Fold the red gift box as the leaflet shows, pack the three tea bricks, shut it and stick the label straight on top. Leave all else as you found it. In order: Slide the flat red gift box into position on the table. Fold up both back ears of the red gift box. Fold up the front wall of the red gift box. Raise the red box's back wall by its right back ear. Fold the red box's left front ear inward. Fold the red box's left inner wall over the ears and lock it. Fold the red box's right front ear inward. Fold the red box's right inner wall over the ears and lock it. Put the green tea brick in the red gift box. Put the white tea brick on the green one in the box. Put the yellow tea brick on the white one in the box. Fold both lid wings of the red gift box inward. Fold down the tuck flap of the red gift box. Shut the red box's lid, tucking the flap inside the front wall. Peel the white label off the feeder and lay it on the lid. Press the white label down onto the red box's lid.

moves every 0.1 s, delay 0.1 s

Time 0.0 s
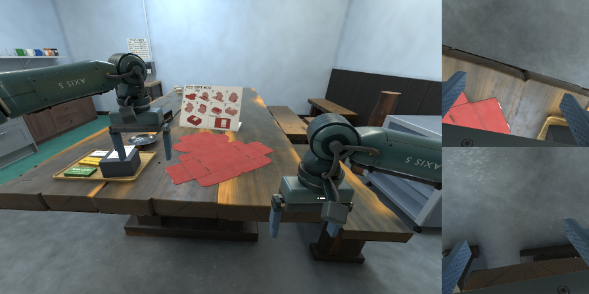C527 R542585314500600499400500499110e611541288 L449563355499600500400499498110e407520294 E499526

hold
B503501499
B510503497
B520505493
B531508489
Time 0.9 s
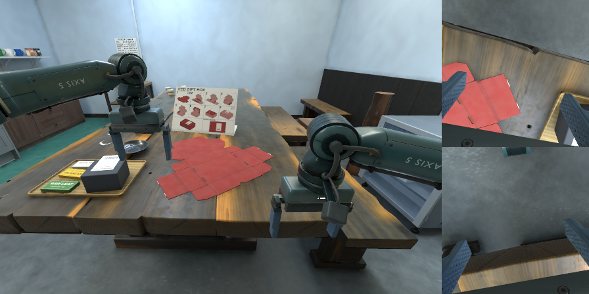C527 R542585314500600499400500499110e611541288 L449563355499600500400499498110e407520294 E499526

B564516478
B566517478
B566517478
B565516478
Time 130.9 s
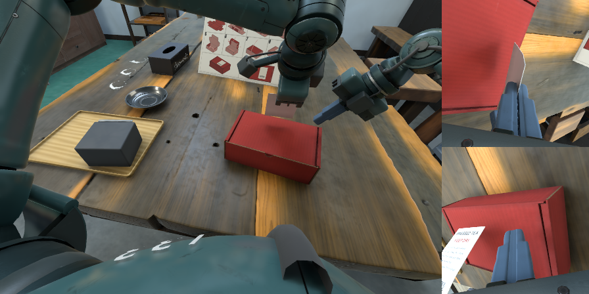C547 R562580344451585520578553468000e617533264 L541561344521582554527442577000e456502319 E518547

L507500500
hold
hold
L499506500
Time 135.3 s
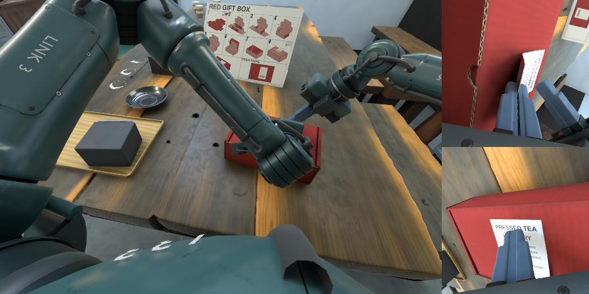C547 R547585349451585520578553468000e609535272 L540584333531556577521417551000e468511320 E518547

R496508502
R498506500
R499506500
R500507500
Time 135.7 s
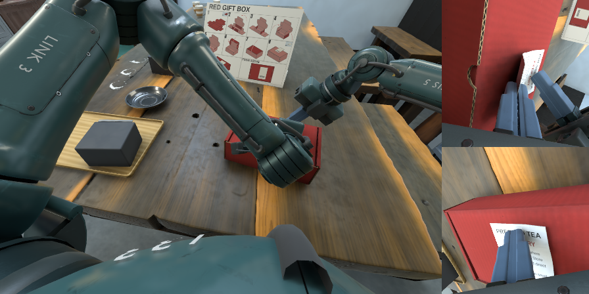C547 R546587350451585520578553468000e609536273 L540584333531556577521417551000e468511321 E518547

hold
hold
L500501499500501500512
hold
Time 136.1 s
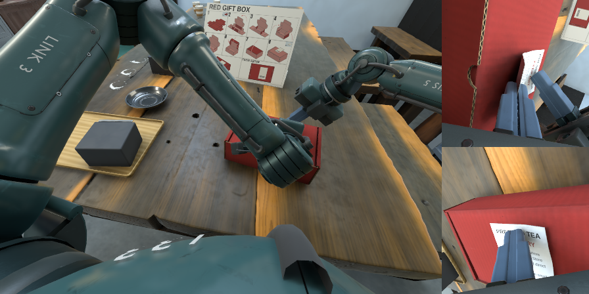C547 R546587350451584520578553468000e609536273 L540584333531555577521417551002e468511321 E518547

hold
hold
hold
hold
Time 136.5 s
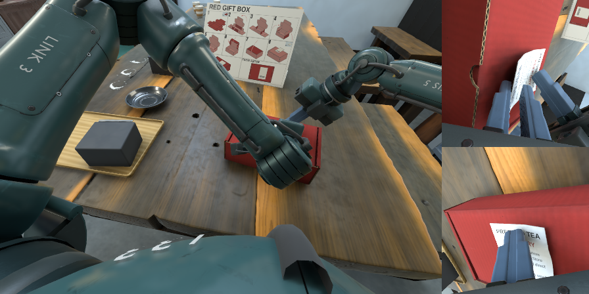C547 R546587350451584520578554468000e609536273 L540584333532555577522417551012e468511321 E518547

L498499496e501496498
L494497487e503494496
L490498479499499500500e504495496
L487501473497499501500
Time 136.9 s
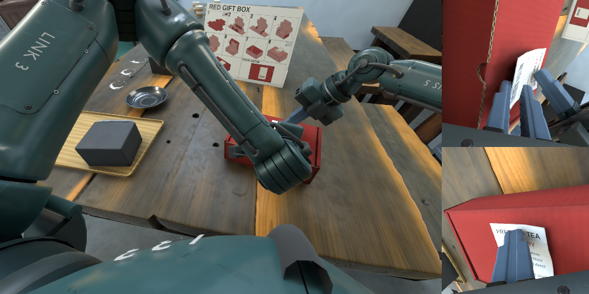C547 R546587350450584520578554468000e609536273 L538583328532556577521417552012e469509320 E518547

L487510474496500502500
L488521479496500502500
L492527488496500502500
L498526500
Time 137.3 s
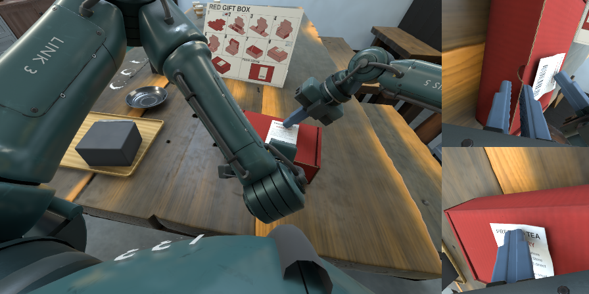C547 R546587350450584520578554468000e609536273 L533590318530561573523421556012e472513320 E518547

L502519506
L502510504
hold
hold
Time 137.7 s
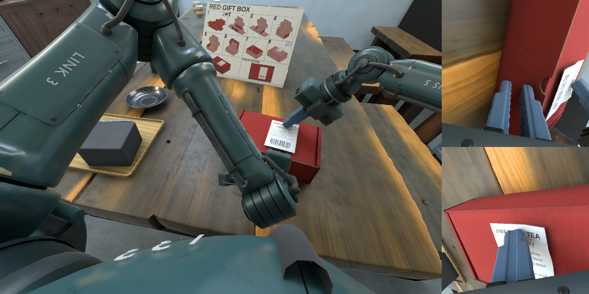C547 R546587350451584520578554468000e609536273 L533595320530561573524421557012e473516321 E518547

hold
R496507491e503497497
R493507483
R490507477
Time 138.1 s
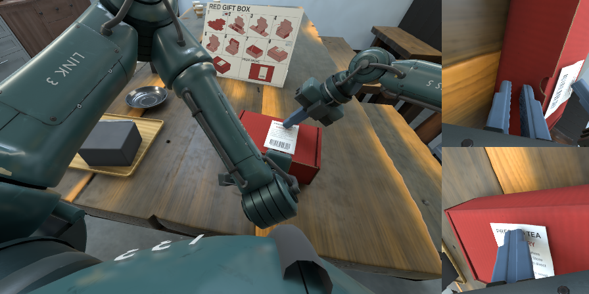C547 R545586347451584522578554468000e610535271 L533595319530562573524421557012e473516321 E518547

R489508475
R489508474
R489508474
R489507475
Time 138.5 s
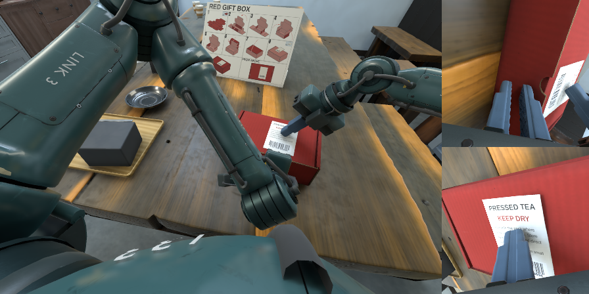C547 R541587339451584522578554468000e614533268 L533595319530562573524421557012e473516321 E518547

R489507476
R490507476
R491506478
R494499491
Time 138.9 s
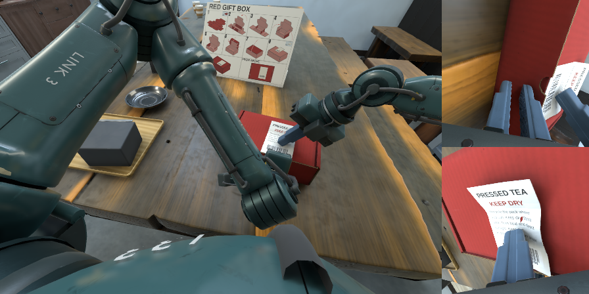C547 R538587331451584522578554468000e616532264 L533595319530562573524421557012e473516321 E518547

R498493507
R503492528
R505495540
R505499544
